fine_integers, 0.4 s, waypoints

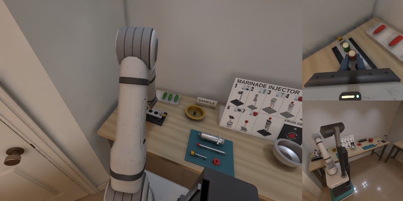R 293 -473 65, 60 -39 -70, -54 -84 1, 22. Base. Head -67 43. Camera -44 73 693, 28 -67 -68, -92 -39 0
29333,-47339,6480,26017,-7503,10876,2209,0,0,0,-11738,7513

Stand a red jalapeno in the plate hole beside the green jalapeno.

29324,-47352,6082,26015,-7499,10869,2001,8,0,0,-11731,7514
